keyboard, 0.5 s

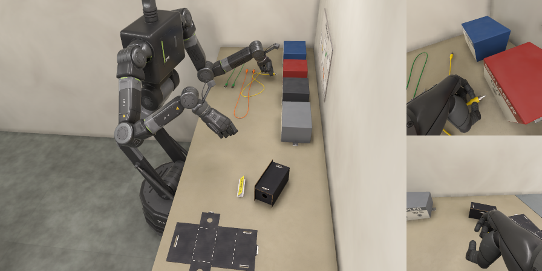R 35 939 1183, 30 91 30, 71 0 -70, 12, tips 17 28 106, 18 66 107, 6 44 74, -10 40 66, -22 39 60. L 316 1092 1860, 35 90 -26, -17 -22 -96, 1, tips 17 -35 106, 19 -57 108, 6 -45 63, -10 -43 56, -22 -42 51. Base. Camera 1112, -4 63 78, 100 7 0

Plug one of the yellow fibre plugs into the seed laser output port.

L> d2 f2 w1 x1 index -1 -1 0
